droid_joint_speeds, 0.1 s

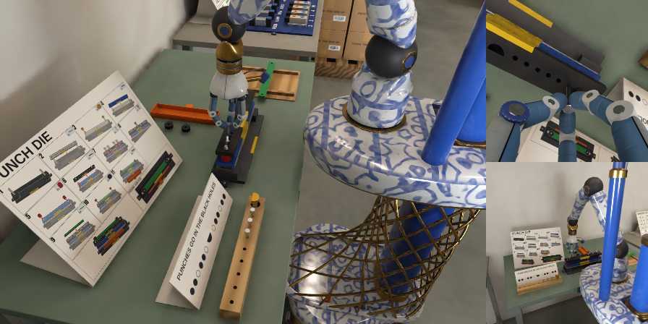R joints -43 21 -32 124 19 38 -92, 421 98 976, 2 1 -100, 0 100 1, 6, tips 0 -8 146, 10 6 146, -12 7 146. Torso joints 593. Base. Camera 233 854 1530, 15 -73 -66, -98 -20 0

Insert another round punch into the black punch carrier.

[0.01, 0.01, 0.01, 0.01, 0.02, -0.02, -0.02, 1.00, 0.000, 0.000, 0.000, 0.000, 0.000, 0.000, 0.000, 0.000, 0.000, 0.000, 0.000, 0.000, 0.00]
